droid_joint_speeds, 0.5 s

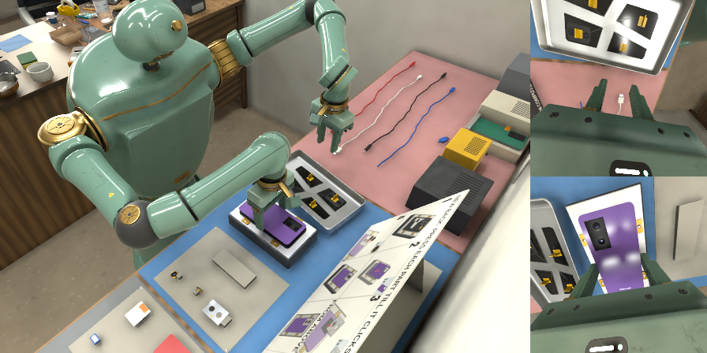R joints 105 9 -76 86 -141 129 30, 543 3 71, 1 0 -100, 0 -100 0, 74. L joints 150 50 -128 110 142 -94 159, 512 269 108, 0 -1 -100, -99 15 0, 40. Torso joints 155. Base. Camera 901 -401 790, -46 50 -73, 74 67 -1

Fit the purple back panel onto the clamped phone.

[-0.03, -0.01, -0.01, -0.03, 0.00, -0.03, 0.00, 0.36, 0.00, 0.00, 0.00, 0.00, 0.00, 0.00, 0.00, 0.63, 0.000, 0.000, 0.000, 0.000]
